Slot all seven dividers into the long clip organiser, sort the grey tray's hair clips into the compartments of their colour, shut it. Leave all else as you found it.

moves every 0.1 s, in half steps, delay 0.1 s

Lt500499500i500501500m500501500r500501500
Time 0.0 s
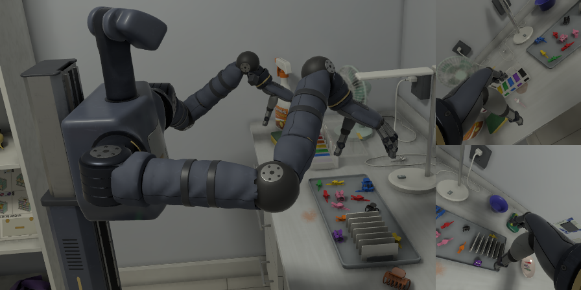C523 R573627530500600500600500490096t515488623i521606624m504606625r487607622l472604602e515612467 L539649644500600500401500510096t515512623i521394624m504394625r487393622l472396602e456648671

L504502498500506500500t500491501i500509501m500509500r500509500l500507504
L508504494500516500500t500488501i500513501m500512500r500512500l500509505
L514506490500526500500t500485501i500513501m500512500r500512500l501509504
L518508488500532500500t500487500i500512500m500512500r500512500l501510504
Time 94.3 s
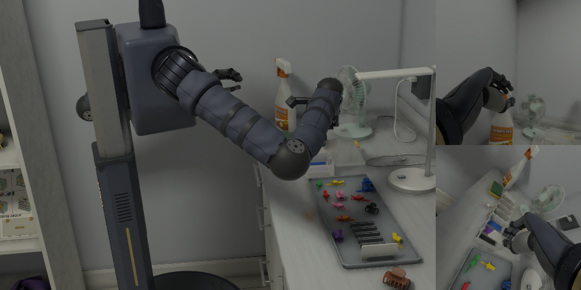C523 R564654616507600504505495600000t515540624i524554625m506553625r490543556l478542550e528623518 L505628693598513484480586453015t515468624i521438625m504438625r487438621l472436609e377637681

R489504578
R493520552502502498500
R496530526
R498528508
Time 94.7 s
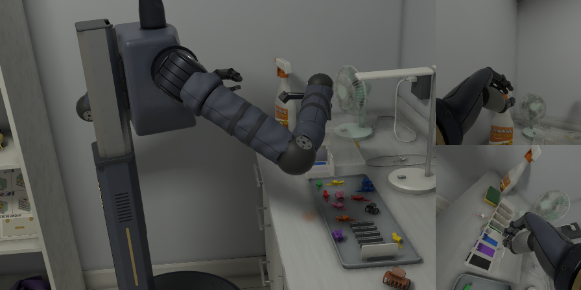C523 R562657631508600505506495600000t515540624i524554625m506553625r490543556l478542550e534627531 L505629693598513484480586452015t515468624i521438625m504438625r487438621l472436609e377637681

R500522500
R500520500
R500514500
R500506500
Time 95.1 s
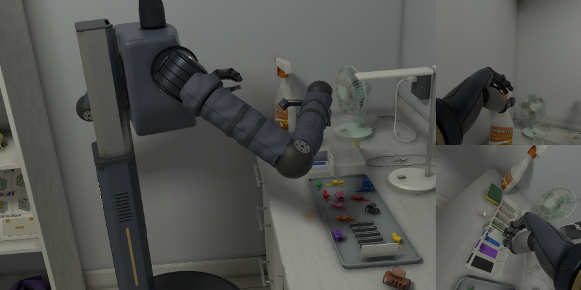C523 R562662631508600505506494600000t515540624i524554625m506553625r490543556l478542550e532629532 L505628693598513484480586453015t515468624i521438625m504438625r487438621l472436609e377637681

hold
hold
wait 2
R498500500500492496500
R498500500500488494500
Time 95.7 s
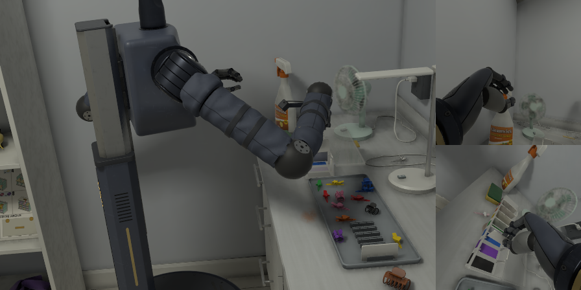C523 R562662631508600505506494600000t515540624i524554625m506553625r490543556l478542550e532630531 L505628693598513484480586453015t515468624i521438625m504438625r487438621l472436609e377637681

R498498500500490496500
R500498500500496500500
R500500500
hold
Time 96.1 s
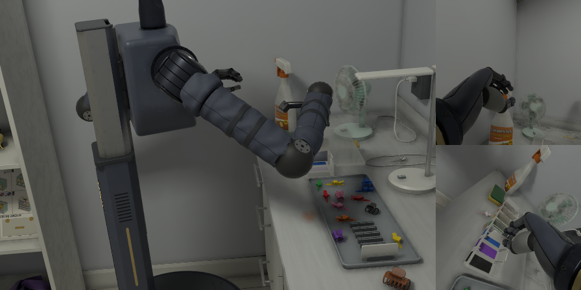C523 R562662631511599506499494600000t515540624i524554625m506553625r490543556l478542550e532629531 L505628693598513484480586453015t515468624i521438625m504438625r487438621l472436609e377637681

hold
R500502500
R500508498
R500510498
R500510500
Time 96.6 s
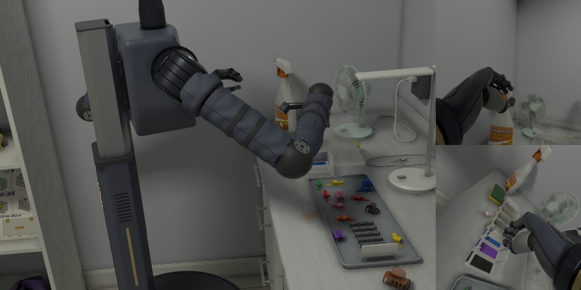C523 R562663631510599506499494600000t515540624i524554625m506553625r490543556l478542550e532629531 L505628693598513484480586453015t515468624i521438625m504438625r487438621l472436609e377637681

R500508500
R498508500500500502500
R498506500500500504500
R500504500500500506500
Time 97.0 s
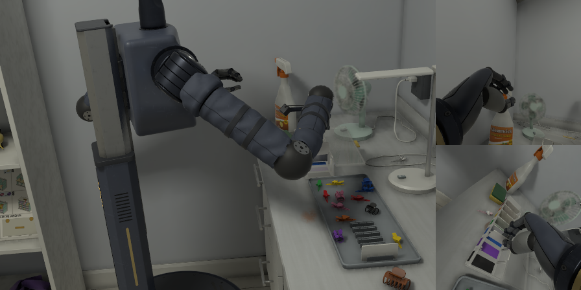C523 R562665631509599506500494600000t515540624i524554625m506553625r490543556l478542550e532630531 L505628693598513484480586453015t515468624i521438625m504438625r487438621l472436609e377637681

R502504500500500506500
R502506500500500504500
R502506500500500504500
hold
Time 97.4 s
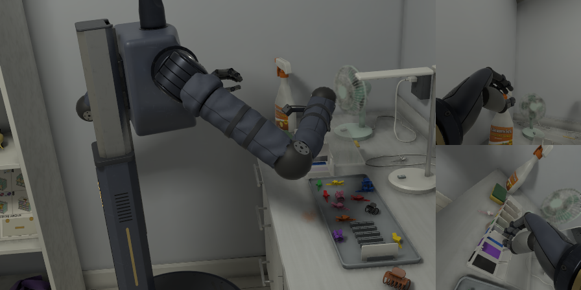C523 R562666631506600506500494600000t515540624i524554625m506553625r490543556l478542550e532630532 L505628693598513484480586453015t515468624i521438625m504438625r487438621l472436609e377637681

hold
Rt500510497i499496499m499494497
hold
R500504500500500502500
R502512500498500506500
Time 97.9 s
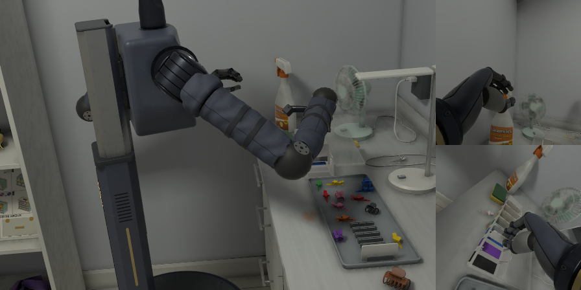C523 R562666631505600506500494600000t514540624i524554625m506553625r490543556l478542550e532630532 L505628693598513484480586453015t515468624i521438625m504438625r487438621l472436609e377637681

R504520500498500508500
R504526500498500506500
R502528500
R500526500
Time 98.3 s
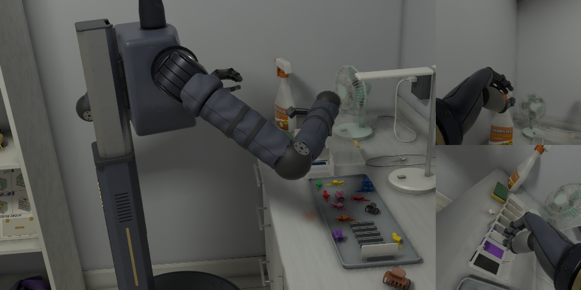C523 R563670631500600505500495600000t514540624i524554625m506553625r490543556l478542550e532631534 L505628693598513484480586453015t515468624i521438625m504438625r487438621l472436609e377637681

R500520500
R500514500
R500510500
hold
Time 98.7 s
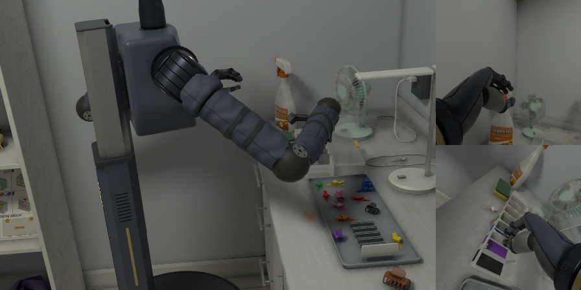C523 R563675631500600505500495600000t514540624i524554625m506553625r490543556l478542550e531633534 L505628693598513484480586453015t515468624i521438625m504438625r487438621l472436609e377637681

hold
hold
R500500500t500506498i500498499m500497498
R500496500t500501500i500499500m500499500
R500490500t500499500i500501500m500501500
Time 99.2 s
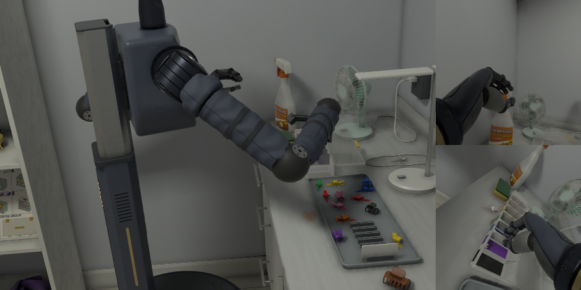C523 R563675631500600505500495600000t514540624i524554625m506553625r490543556l478542550e531633534 L505628693598513484480586453015t515468624i521438625m504438625r487438621l472436609e377637681

R500480498t500497500i500503500m500503500
R500462496t500497500i500504500m500504500
R502448488t500496500i500504500m500504500
R505456454r500499502l500499501
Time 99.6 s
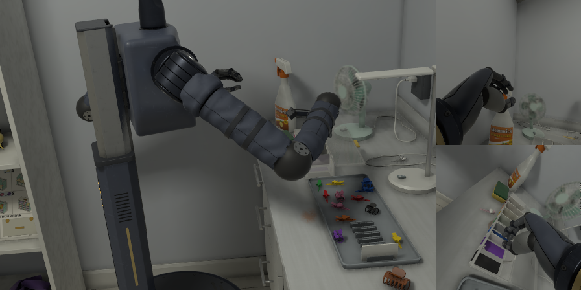C523 R563669631500600505500495600005t514537625i524557625m506557625r490543556l478542550e532632533 L505628693598513484480586453015t515468624i521438625m504438625r487438621l472436609e377637681

R511474418r500498506l501498505
R512488396498498502500t501499500r500499504l500499504
R512496392t501500500r500497504l501499505
R512498392r500498504l501499504
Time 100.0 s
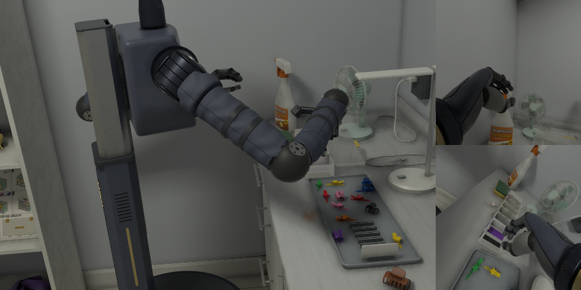C523 R565663613500600504499496600009t515534625i524559625m506559625r490542560l478540555e529626521 L505628693598513484480586453015t515468624i521438625m504438625r487438621l472436609e377637681

R512500392498500500500l501499504
R514498392r500500502l500500502
R514498392r500500502l500500501
R514498392498498500500e463454445
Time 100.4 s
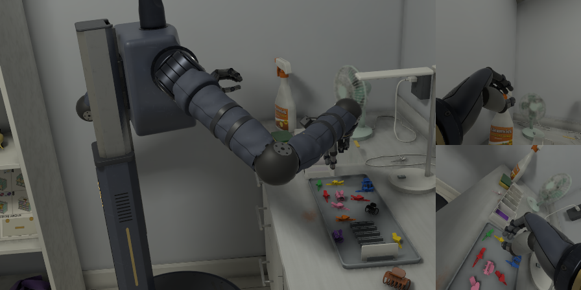C523 R567663590500600504499496600009t515534625i524559625m506559625r490540564l479539559e520619506 L505628693598513484480586453015t515468624i521438625m504438625r487438621l472436609e377637681

R514500392r500501501
R512500392
R512500392498500502500
R512498392
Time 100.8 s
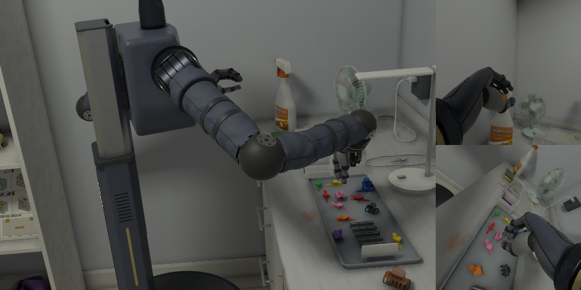C523 R570663566500600503499497600009t515534625i524559625m506559625r490540566l479539559e512610495 L505628693598513484480586453015t515468624i521438625m504438625r487438621l472436609e377637681

R514498392498498500500
R514500392
R514500392498500500500
R512498392
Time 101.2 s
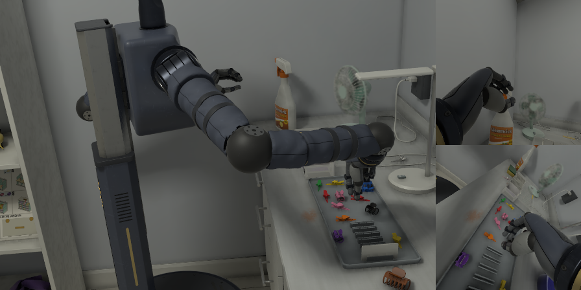C523 R573663542500600502498498600009t515534625i524559625m506559625r490540566l479539559e506603489 L505628693598513484480586453015t515468624i521438625m504438625r487438621l472436609e377637681

R512498392496500502500
R512498394
R512500396498498500500
R511506410
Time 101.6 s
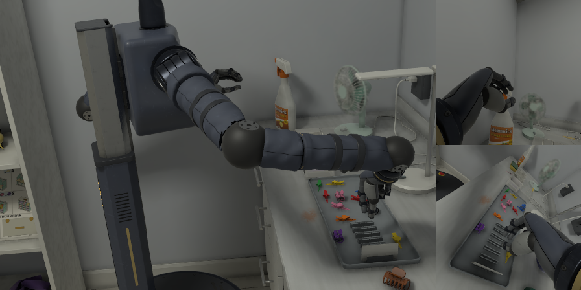C523 R576662519500600501498499600009t515534625i524559625m506559625r490540566l479539559e504599487 L505628693598513484480586453015t515468624i521438625m504438625r487438621l472436609e377637681

R509514432
R507526458
R504532480e510510508
R500522494e506500502
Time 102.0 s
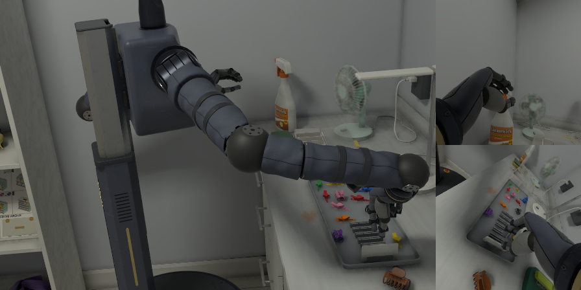C523 R577666506500600501497499600009t515534625i524559625m506559625r490540566l479539559e506602489 L505628693598513484480586453015t515468624i521438625m504438625r487438621l472436609e377637681

R500508498498500500500
hold
hold
hold
R500516500
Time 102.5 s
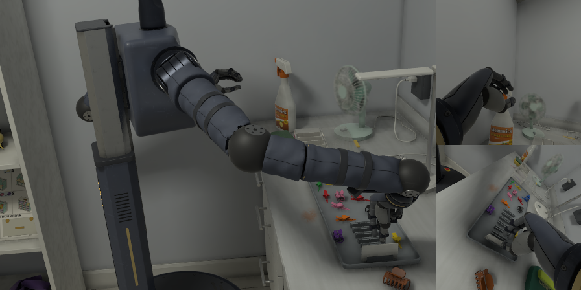C523 R577668505500600500497500600009t515534625i524559625m506559625r490540566l479539559e507602489 L505628693598513484480586453015t515468624i521438625m504438625r487438621l472436609e377638681

R500532498
R500534498
R500526500
R500514502
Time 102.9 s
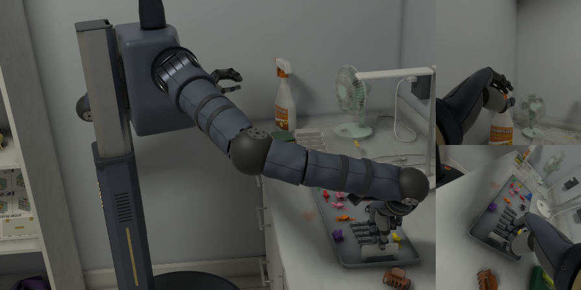C523 R577673505500600500497500600009t515534625i524559625m506559625r490540566l479539559e508605490 L505628693598513484480586453015t515468624i521438625m504438625r487438621l472436609e377638681

hold
hold
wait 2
Rt500506500i500495500m500495500
hold
